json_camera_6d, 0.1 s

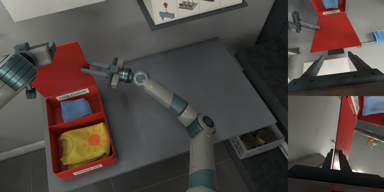R -264 -130 1075, -98 -20 6, -21 92 -34, 23. L -362 -157 805, -23 -38 90, -95 28 -12, 102. Base. Camera 1126, -6 -55 -83
{"right": {"position": [-0.264, -0.130, 1.075], "rotation": [-0.018, 0.342, 0.939, -0.211, 0.917, -0.338], "gripper": 0.023}, "left": {"position": [-0.362, -0.157, 0.805], "rotation": [0.206, 0.880, 0.428, -0.952, 0.281, -0.120], "gripper": 0.102}, "base": [0.000, 0.000, 0.000]}

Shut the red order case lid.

{"right": {"position": [-0.264, -0.131, 1.075], "rotation": [-0.018, 0.342, 0.939, -0.211, 0.917, -0.338], "gripper": 0.023}, "left": {"position": [-0.365, -0.162, 0.823], "rotation": [0.206, 0.880, 0.428, -0.952, 0.281, -0.119], "gripper": 0.098}, "base": [0.000, 0.000, 0.000]}
